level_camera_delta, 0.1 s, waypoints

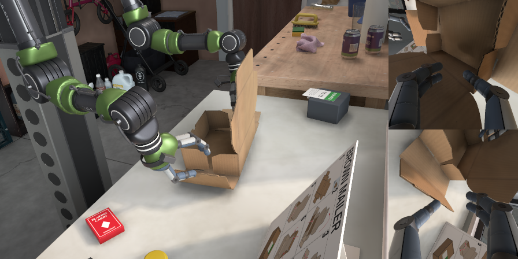R -33 483 699, 68 59 44, 49 -81 33, 48, tips 0 -33 145, 12 32 147, -12 32 147. L 110 504 998, -6 63 -77, 28 76 59, 38, tips 0 27 145, 12 -28 146, -12 -28 146. Base. Camera 607, -4 49 87, 100 8 0

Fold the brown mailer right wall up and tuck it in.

R520448574513477485515t500491500i500507500m500507500 L501515501498501501535t500535500i500500500m500500500 B500500500
